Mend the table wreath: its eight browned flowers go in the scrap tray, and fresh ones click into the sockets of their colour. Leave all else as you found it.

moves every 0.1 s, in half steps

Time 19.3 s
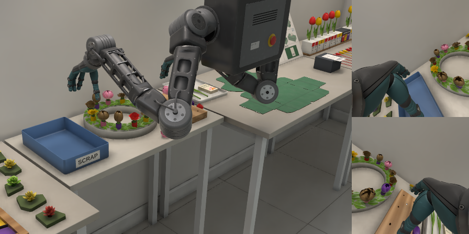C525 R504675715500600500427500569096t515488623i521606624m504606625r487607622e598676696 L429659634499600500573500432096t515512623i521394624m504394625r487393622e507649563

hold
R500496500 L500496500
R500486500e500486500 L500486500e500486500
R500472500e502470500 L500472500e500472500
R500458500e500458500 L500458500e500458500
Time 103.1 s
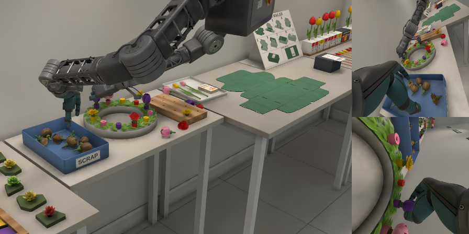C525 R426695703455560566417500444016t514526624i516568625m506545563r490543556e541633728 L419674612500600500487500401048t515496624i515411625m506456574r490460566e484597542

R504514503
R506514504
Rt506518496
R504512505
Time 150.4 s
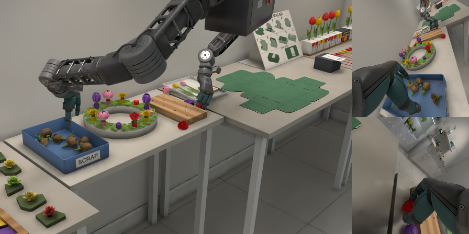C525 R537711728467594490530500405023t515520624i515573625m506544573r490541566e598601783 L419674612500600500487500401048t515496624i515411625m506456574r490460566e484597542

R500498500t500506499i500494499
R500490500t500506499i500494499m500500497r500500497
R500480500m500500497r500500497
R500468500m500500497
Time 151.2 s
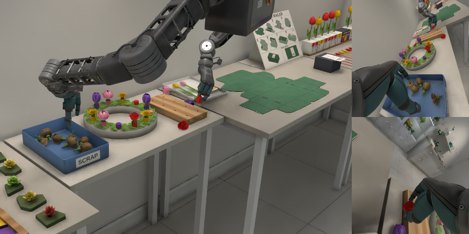C525 R538700728467594490530500405017t515524624i516569625m506544566r490541559e600593786 L419674612500600500487500401048t515496624i515411625m506456574r490460566e484597542

hold
hold
hold
R467498505499512498500
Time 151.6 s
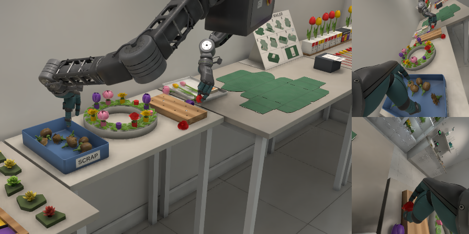C525 R537699728467594490529500404017t515524624i515568625m506545565r490542558e600593786 L419674612500600500487500401048t515496624i515411625m506456574r490459566e484597542

R435496507499526498500t500505499i501495499m500500501
R407496510498536501500t500504499i501496499
R402496510498538501500m500500502r500500501e469528495
R399496512498540501500
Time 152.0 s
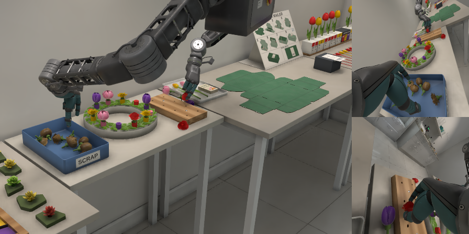C525 R519699730466594497505499400017t515524624i515568625m506544566r490542559e596598785 L420674612500600500487500401048t515496624i515411625m506456574r490460566e484597542

R397494513500542500500t500505499i500495499
R399496512499542498500t500506499i500494499m500500499
R402498510498540501500r500500499
R420516510498538501500i501494499
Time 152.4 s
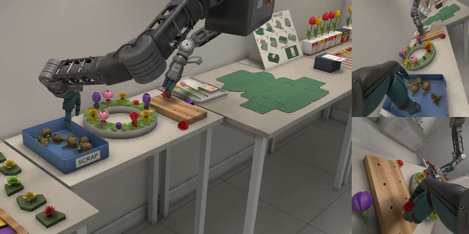C525 R499698733467594506477498403017t515525624i515568625m506544566r490542559e588605783 L419674612500600500487500401048t515496624i515411625m506456574r490459566e484597542

R445534507500534500500
R472530502500522500500
hold
hold
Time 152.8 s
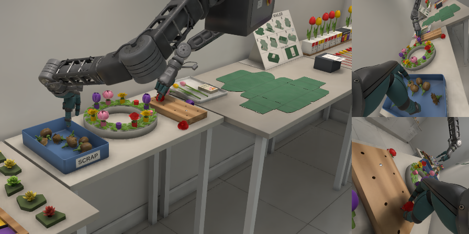C525 R494703733468594510465498406016t515525624i515568625m506544566r490542558e585610780 L419674612500600500487500401048t515496624i515411625m506456574r490460566e484597542

hold
hold
Rt500505499i500495499
Rt500504499i500496499
Rt500501500i500499500
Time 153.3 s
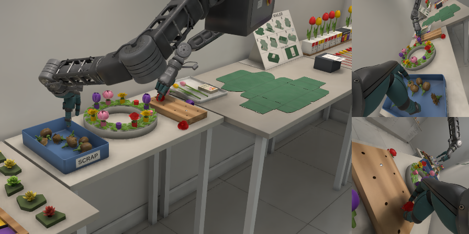C525 R494703733468594510465498406016t515525624i515568625m506544566r490542558e585610780 L419674612500600500487500401048t515496624i515411625m506456574r490459566e484597542

Rt500499500i500501500
Rt500497500i500503500
Rt500495500i500505500
Rt500485500i500516500m500499504r500499503
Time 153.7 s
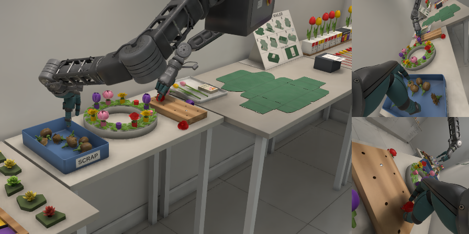C525 R494703733468594510465498406021t515522624i515571625m506544566r490542558e585610780 L419674612500600500487500401048t515496624i515411625m506456574r490460566e484597542

Rt500487500i500514500m500500506r500499505
Rt500491500m500500506r500499506
Rm500500504
Rm500500503r500500503
